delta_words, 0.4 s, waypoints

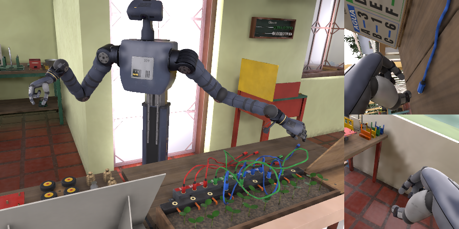R -629 396 1270, 5 92 -39, -84 -17 -52, 15, tips 15 25 124, 15 68 126, 6 43 74, -10 40 66, -21 39 59. L 700 558 1329, 60 71 36, -59 9 80, 14, tips 15 -26 124, 15 -67 125, 6 -44 74, -10 -40 66, -22 -39 59. Base. Camera 611, 1 32 95, 100 -4 0

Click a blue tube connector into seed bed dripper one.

R right 0 close 1t500500500i500500500m500500500r500500499l500500500 L right 3 down 16 away 8 tipaway 2 ccw 13 tipright 1 open 1t500500501i500499500m500500501r499500500l501500500 B500500500
